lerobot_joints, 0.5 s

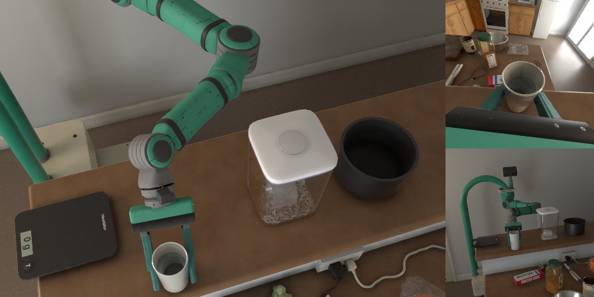R joints 55 90 82 87 129 63 -53, -18 -860 49, -7 -78 -62, -100 10 0, 66. Camera -10 -1183 1011, 16 53 -83, 96 -30 0
{"j1.pos": 54.9, "j2.pos": 90.5, "j3.pos": 82.5, "j4.pos": 86.7, "j5.pos": 129.2, "j6.pos": 63.0, "j7.pos": -53.2, "grip.pos": 52}

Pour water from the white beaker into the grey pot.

{"j1.pos": 54.9, "j2.pos": 90.4, "j3.pos": 82.4, "j4.pos": 86.7, "j5.pos": 129.1, "j6.pos": 63.1, "j7.pos": -53.4, "grip.pos": 44}
